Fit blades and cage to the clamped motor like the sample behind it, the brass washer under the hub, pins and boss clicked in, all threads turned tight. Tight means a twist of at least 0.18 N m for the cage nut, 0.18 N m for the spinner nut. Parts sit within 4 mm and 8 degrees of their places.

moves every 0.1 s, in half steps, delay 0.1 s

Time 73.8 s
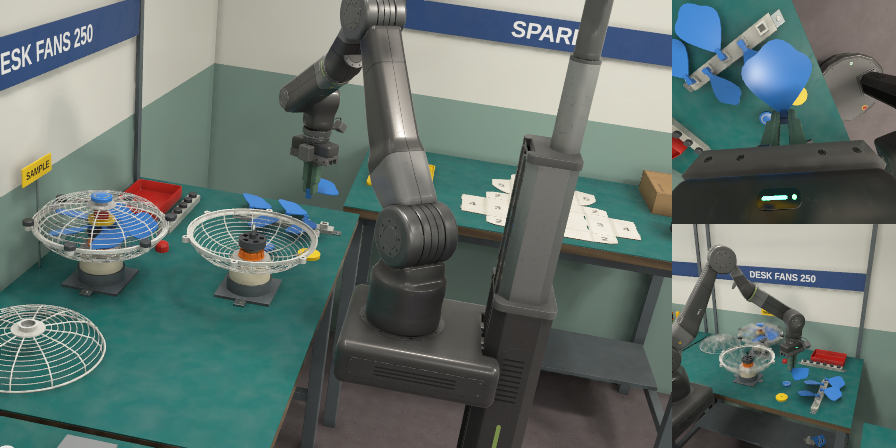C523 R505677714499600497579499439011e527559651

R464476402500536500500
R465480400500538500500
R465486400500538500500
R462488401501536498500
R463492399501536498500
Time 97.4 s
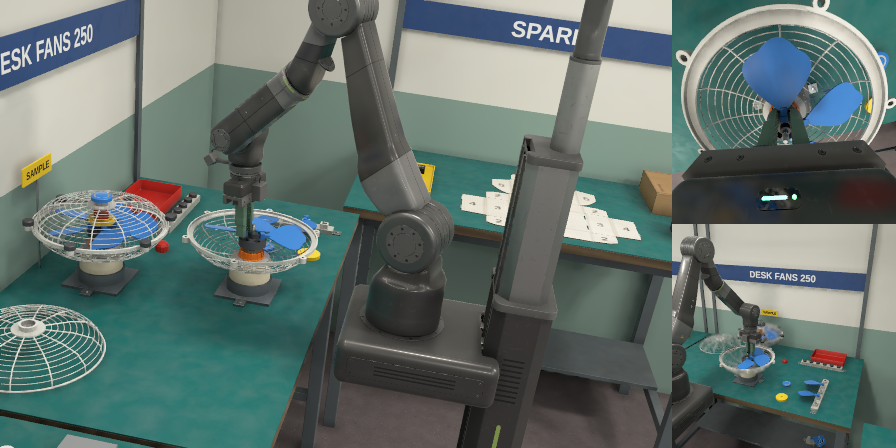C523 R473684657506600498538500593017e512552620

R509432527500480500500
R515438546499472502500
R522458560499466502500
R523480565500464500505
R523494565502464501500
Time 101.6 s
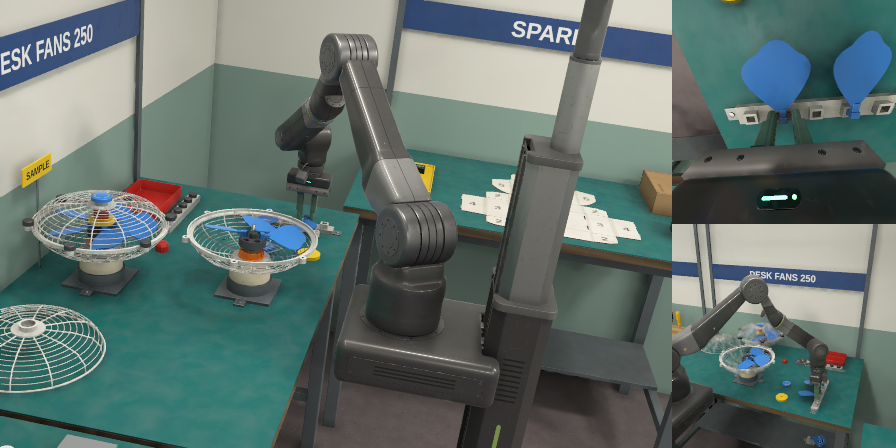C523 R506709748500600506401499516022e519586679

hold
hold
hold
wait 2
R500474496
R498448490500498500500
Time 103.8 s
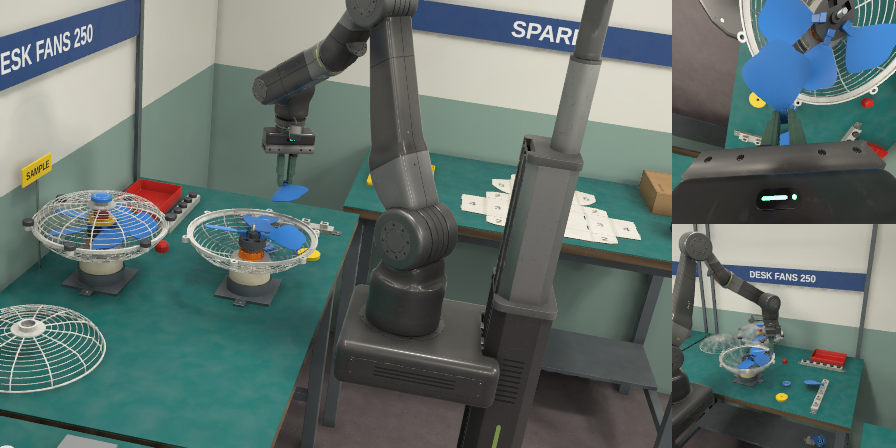C523 R490665687500600502404501472011e528548627

R476480396497480501500
R474488395498480499500
R475500398498480499500
R477522406497480501500
R479544420497484501500
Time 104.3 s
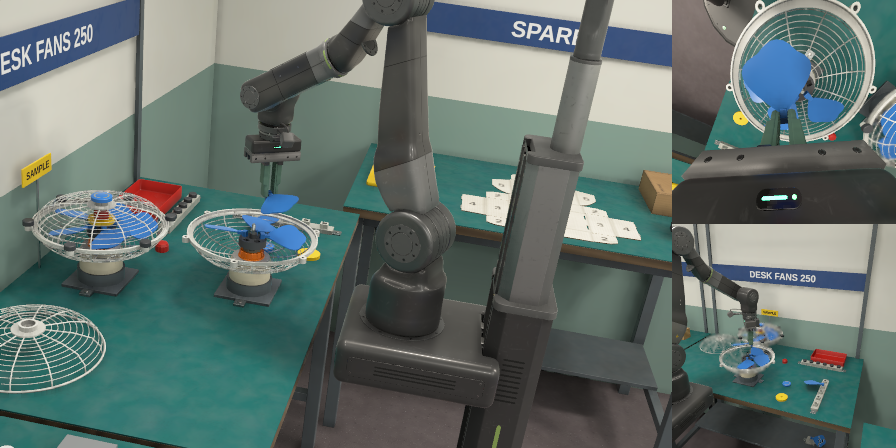C523 R483662660500600501411501454011e534543612

R486556448497488501500
R493554474
R499534493499498502500
hold
hold
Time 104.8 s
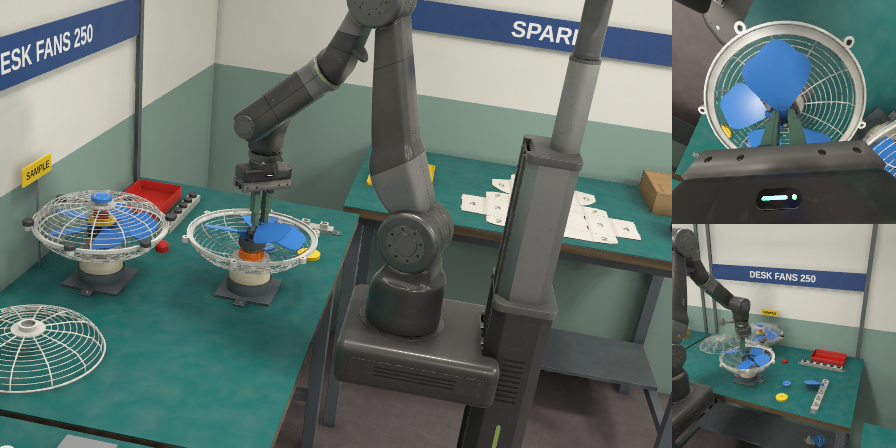C523 R481674650500600500415500448011e528545611

hold
hold
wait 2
R501524498
R499548497501502498500
R499552497
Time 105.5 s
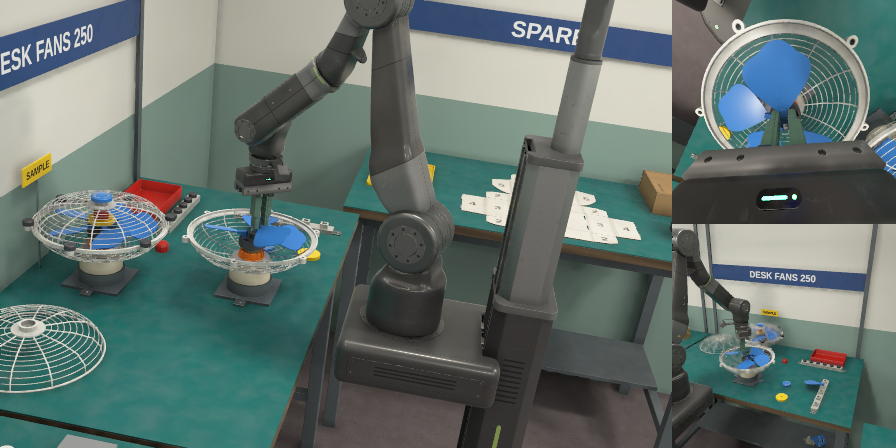C523 R481677650500600500415500448011e526545612

R500538500502500501500
R503520499506500505500
R503504499510500507500
R501500498
R501500498504500502500
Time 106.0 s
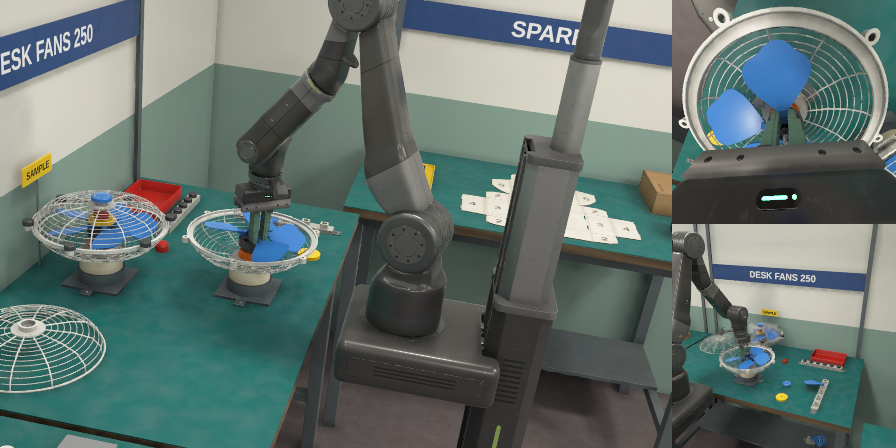C523 R481684650497600505414500448011e520548614

hold
hold
R500500500498500499510
R500500500500500500506
R500500500500500500500
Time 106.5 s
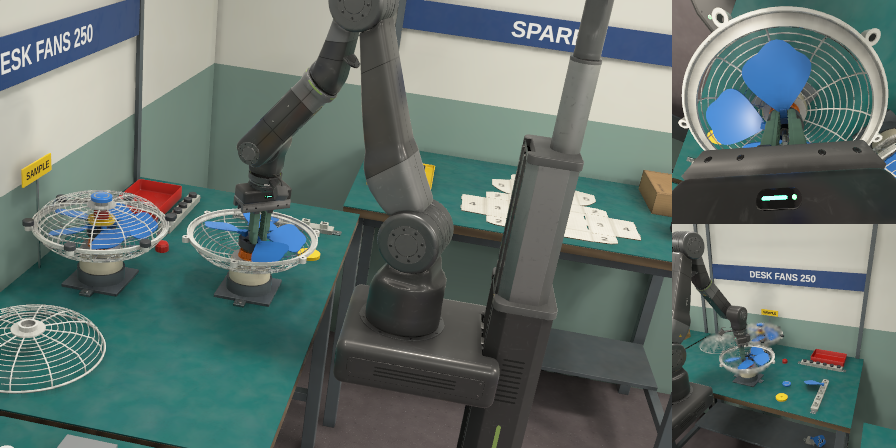C523 R481684650497600505414500448011e520548614

hold
hold
hold
hold
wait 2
R504468497
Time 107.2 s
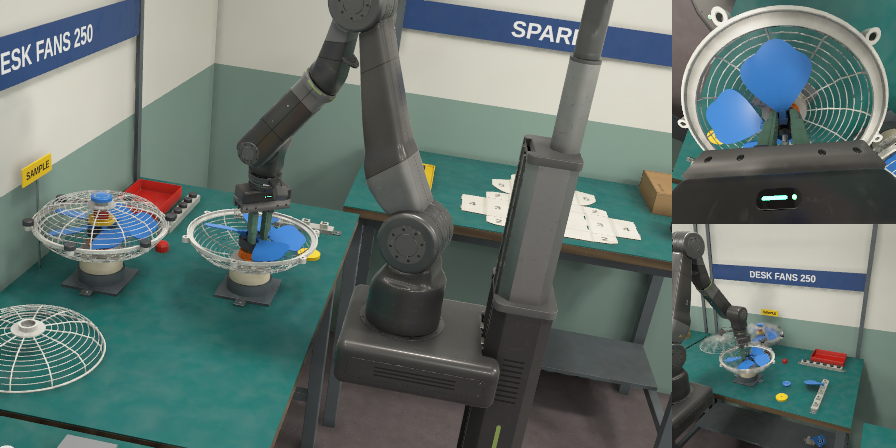C523 R481684650497600505414500448017e520548614

R505438498
R505422513500504500500
R503426535500510500500
R502454568500514500500
R501486592500518500505
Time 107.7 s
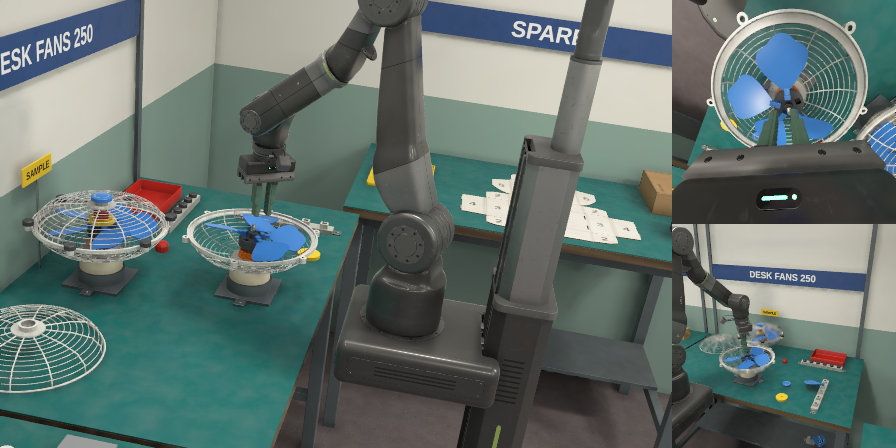C523 R481668655497600505412500453017e532544610

R499512605500522500500
R499528606500522500500
R501536606501520498500
R499538605501520498500
R500538603502520501500
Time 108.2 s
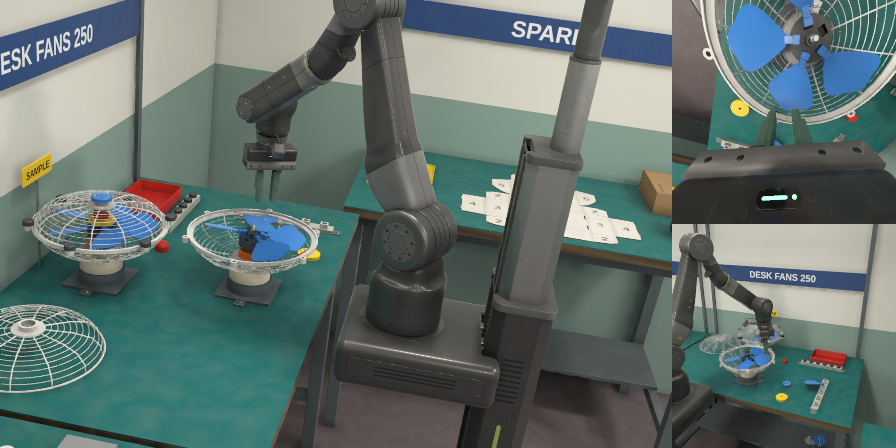C523 R481673683499600505405500470022e523549625

R500538603502520501500
R500538603502520501500
R499538602501520498500
R499538602503522499500
R500538603502522501500
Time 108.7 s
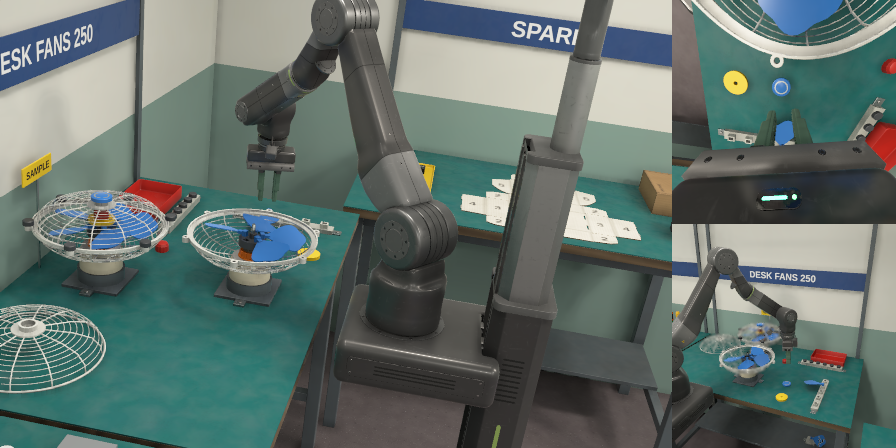C523 R481684712500600505401500489022e514561646

R501536601502520501500
R501536601502520501500
R499536600502520501500
R500534598502520501500
R501528583502516501500
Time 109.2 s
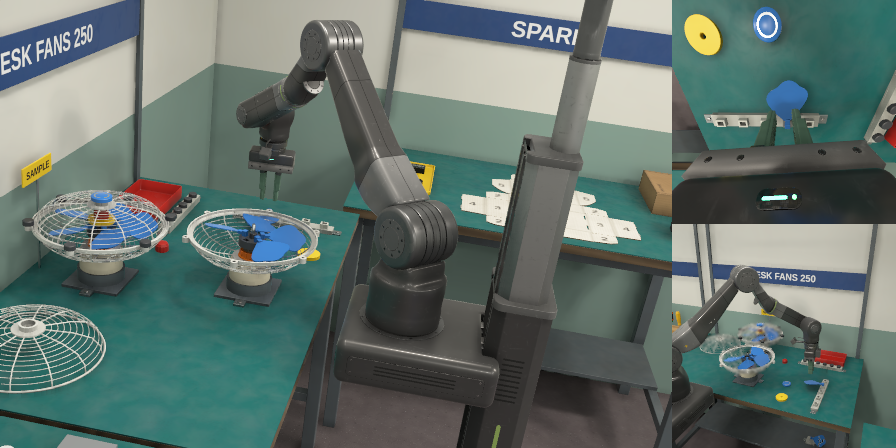C523 R481694740500600505400500508022e509578666

R500522563503512499500
R500510531
R503502508500502500500
hold
R501498498
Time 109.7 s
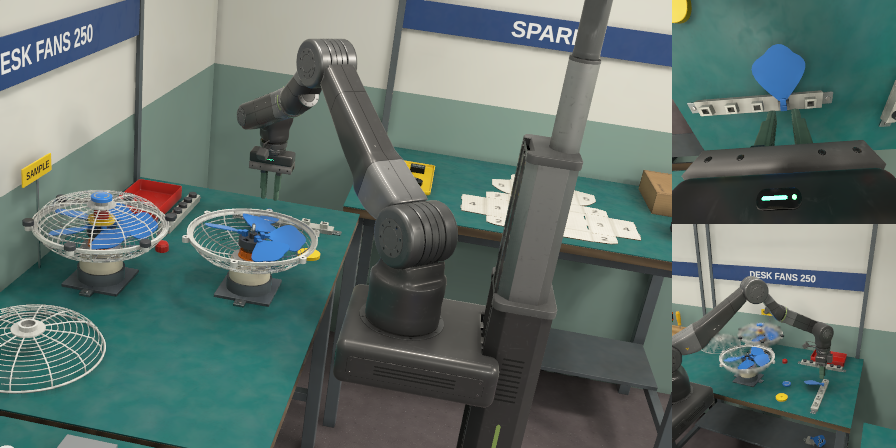C523 R481699751501600505401500516022e508590675

R499502497502500501500
R503524499
R505548503
R505552503
R504538502
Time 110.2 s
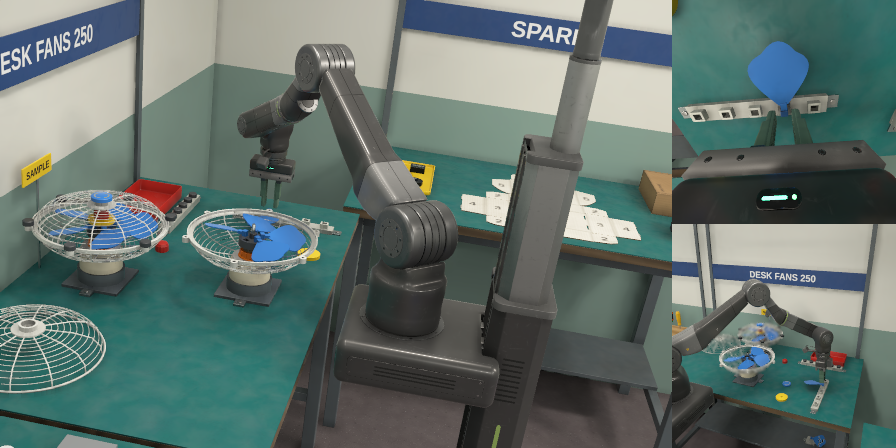C523 R481706752501600506401500516022e507593677

R503518499
hold
hold
R501498498500500500478
hold
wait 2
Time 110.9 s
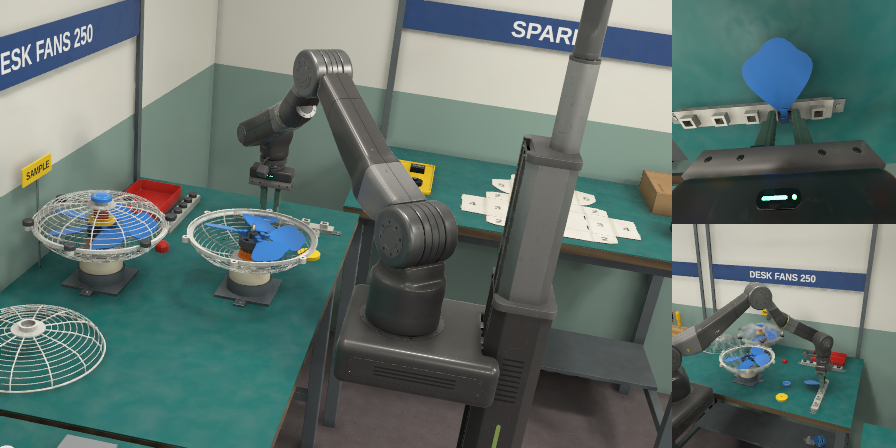C523 R481710752501600506401500516022e506596679

hold
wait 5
R502496496
hold
hold
hold
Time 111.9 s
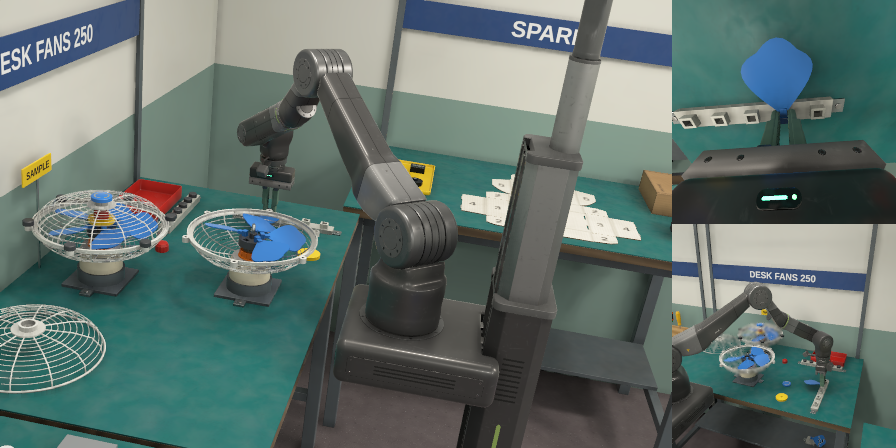C523 R481709752501600506401500516011e506596678

R503472495
R503446490500502500500
R502422474500504500500
R498412459499508502500
R496412440497510501500
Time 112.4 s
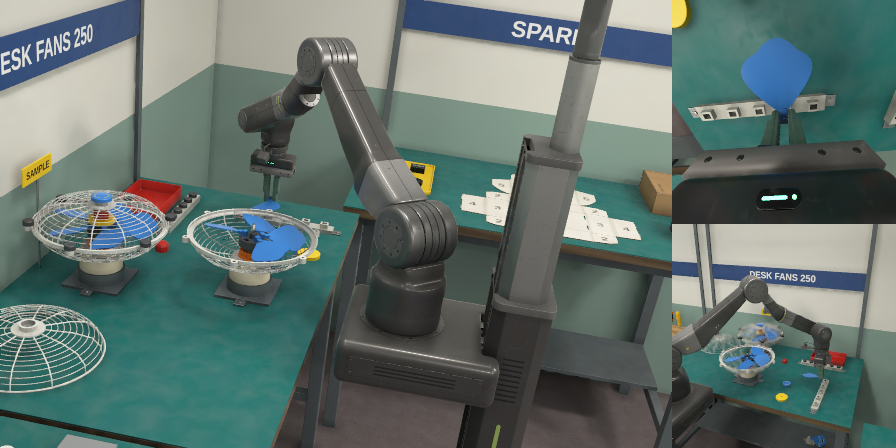C523 R481697749501600506402500518011e508589674

R496422427497512501500
R495434415498512499500
R494440408498514499500
R495448402497514501500
R496452400497514501500
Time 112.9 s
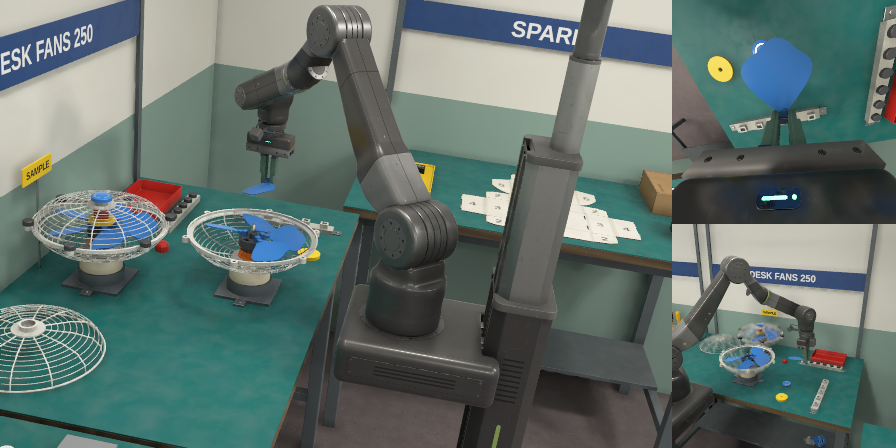C523 R480679728501600505405500530011e512570658

R494456399497516501500
R493460398497516501500
R493464398497514501500
R493466396497514501500
R494468394497516501500
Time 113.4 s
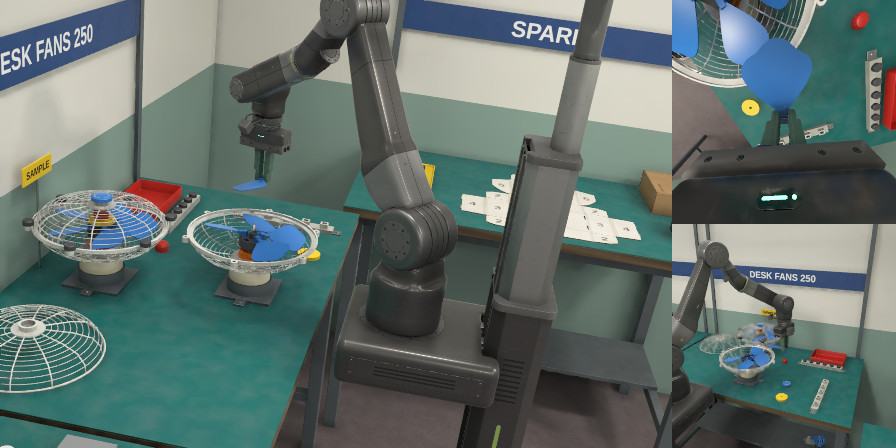C523 R478668700501600503410499543011e517556638

R494472394497516501500
R494476394497516501500
R493480392497516501500
R493488392497516501500
R495500393497516501500
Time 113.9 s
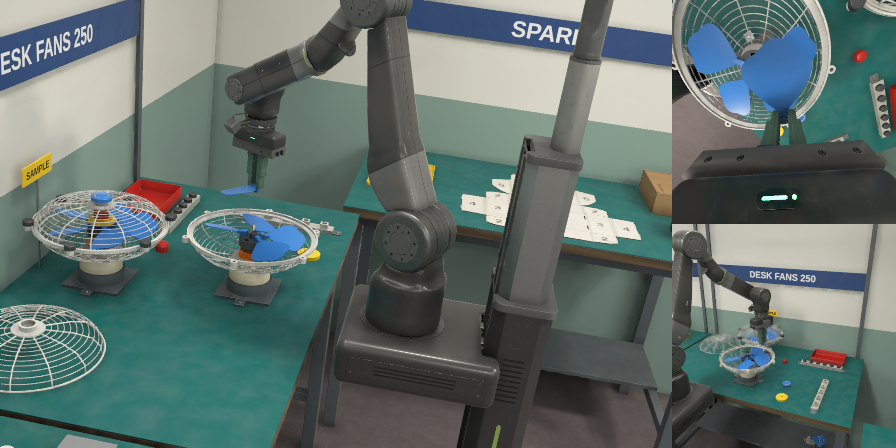C523 R476662672500600502417499556011e525547620

R495522402497514501500
R494544417497512501500
R495556446497508501500
R499554475498506499500
R500534491
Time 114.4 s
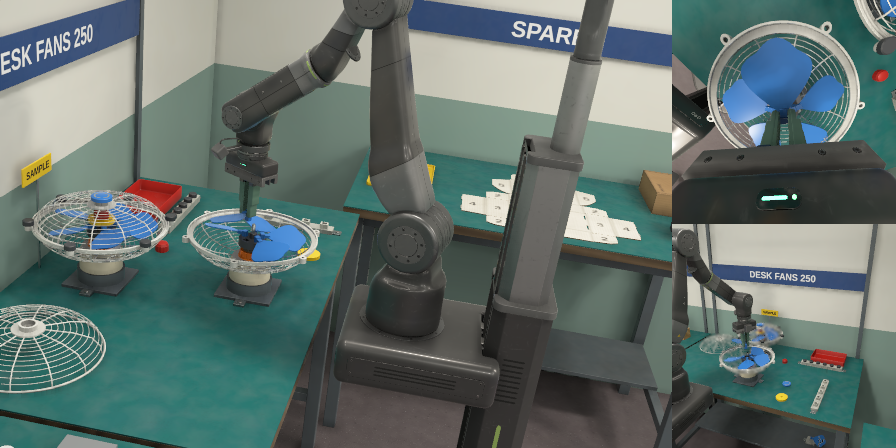C523 R474671651500600500424500565011e526545612

hold
hold
hold
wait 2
R502500501
hold
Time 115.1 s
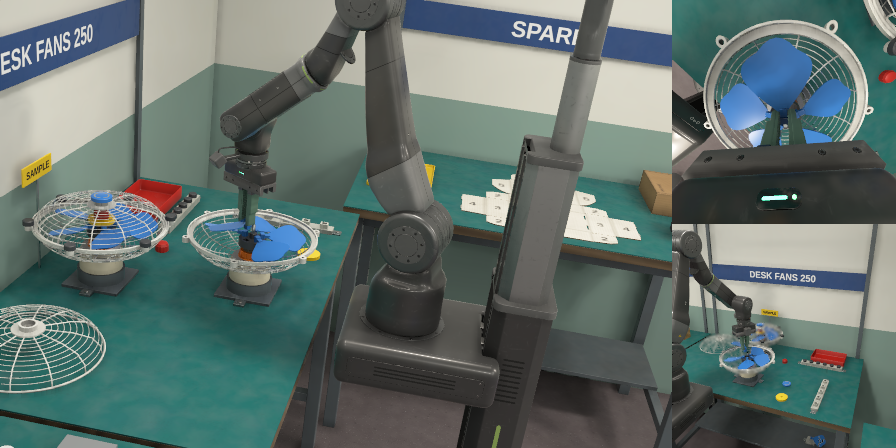C523 R474674651501600500424501565011e523547613

hold
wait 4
R500522500501500503500
R502546501
R502548501
R500536500500502500500
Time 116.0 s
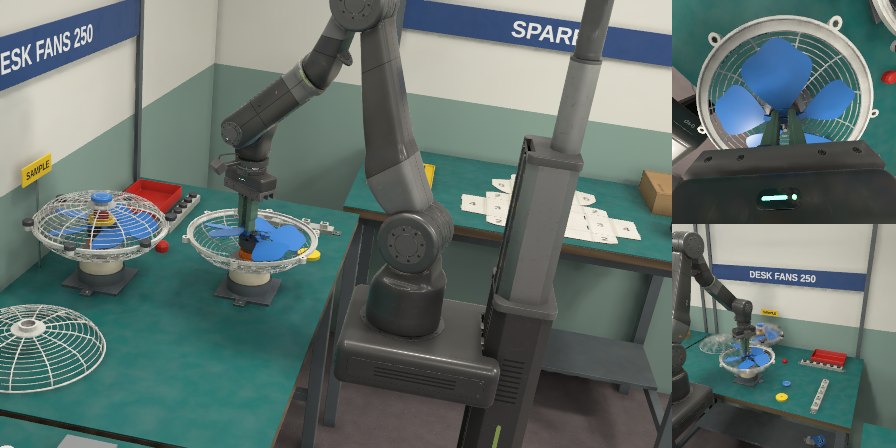C523 R474679651500600500424500565011e519548614

R500520500506510496500
R500506500511518492500
R500498500
R500498500501504498500
R502498501500502500500
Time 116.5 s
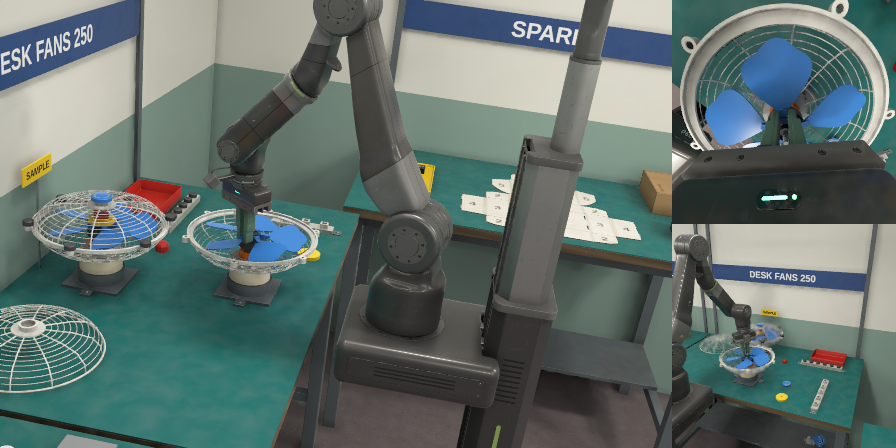C523 R474684651504600505430499572011e514550615

hold
hold
R503498499500500500510
R503498499500500500506
hold
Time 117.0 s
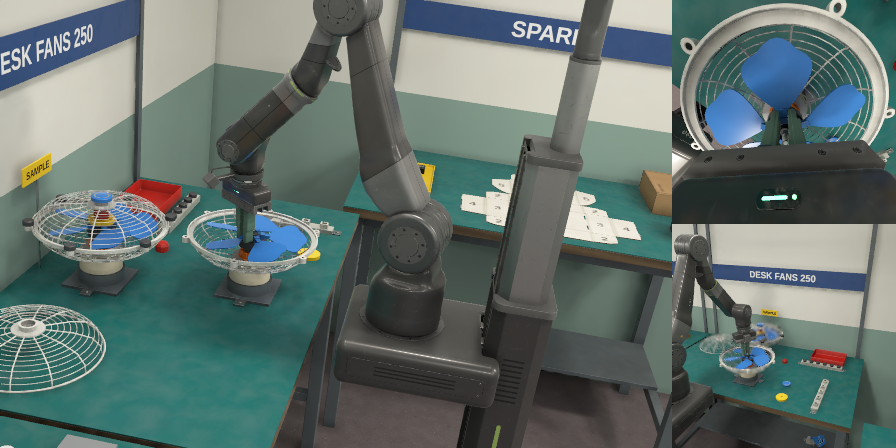C523 R474684651504600504431499572011e514550615

hold
hold
hold
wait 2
R499468497
R499436497
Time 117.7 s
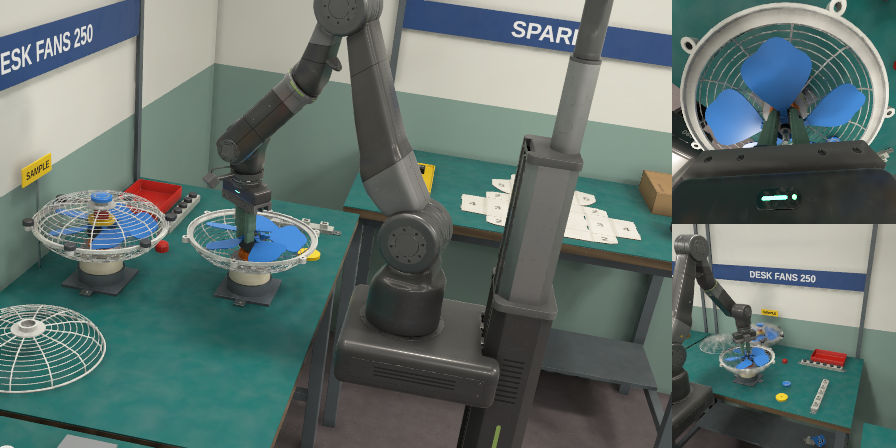C523 R474684651504600504431500572017e514550615

R504416502
R509416513500498500500
R528438543499496502500
R547464572497496501540
R558490589497496501540
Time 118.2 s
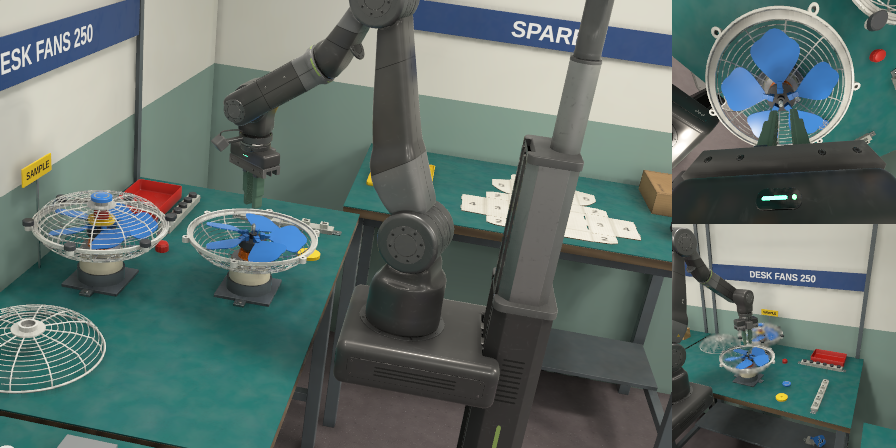C523 R478665657503600504430499571017e528545611

R561510593499494502540
R560530590499494502540
R558544587499494502540
R553558582500494500519
R551568577500496500500
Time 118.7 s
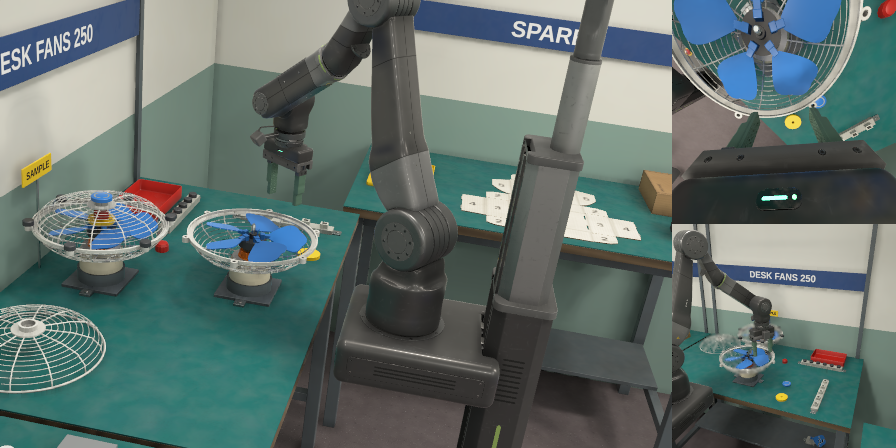C523 R493671682501600502426499567072e529547623

R547576572499496502500
R545580567499496502500
R544582564500496500500
R540582560500496500500
R531574546
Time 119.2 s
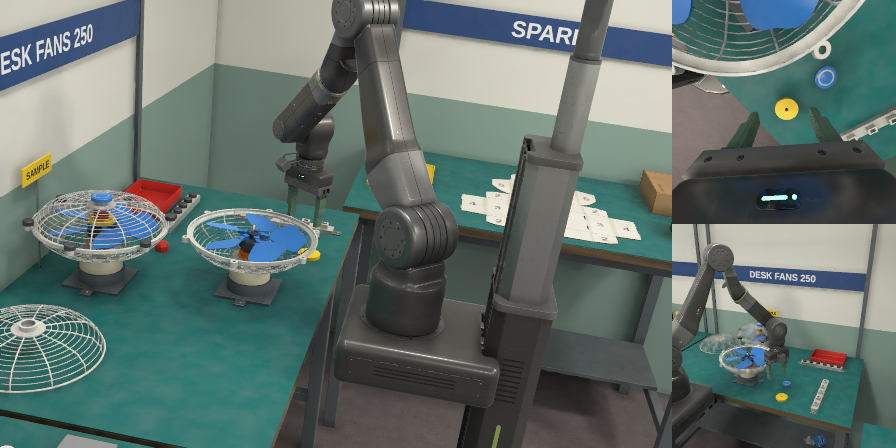C523 R506692701500600500423500564072e523557646

R521558530502498501500
R512532512
hold
hold
hold
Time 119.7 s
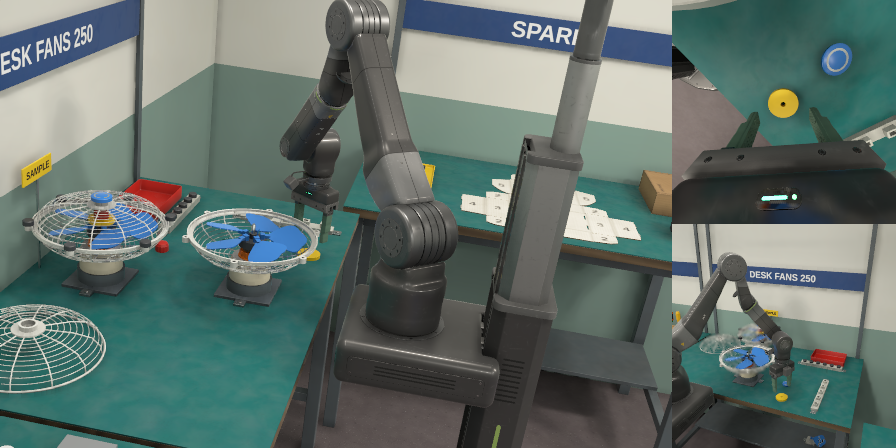C523 R509703707500600500423500563072e520566658

hold
hold
R503518499
R503536499
R503548499
R501546498
